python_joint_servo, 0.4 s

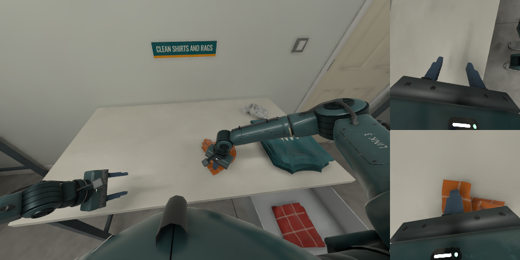R joints 84 34 -120 98 75 -54 -65, 441 -150 815, 8 5 -100, 69 71 9, 0. L joints 84 83 -123 130 44 -21 -29, 363 232 900, 46 -48 -75, -85 0 -53, 56. Torso joints 448. Base. Head -7 43. Camera 111 -10 1381, 73 -9 -68, -12 -99 0
right.servo_j([1.469, 0.588, -2.099, 1.707, 1.316, -0.937, -1.136])
right.gripper.move(0.000)
left.servo_j([1.467, 1.443, -2.154, 2.276, 0.768, -0.372, -0.508])
left.gripper.move(0.056)
torso.move(0.448)
base.move(0.000, 0.000, 0.000)
head.move(-0.120, 0.749)

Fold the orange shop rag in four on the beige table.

right.servo_j([1.460, 0.586, -2.122, 1.856, 1.205, -0.954, -1.063])
left.servo_j([1.468, 1.442, -2.154, 2.276, 0.769, -0.373, -0.509])
head.move(-0.122, 0.750)
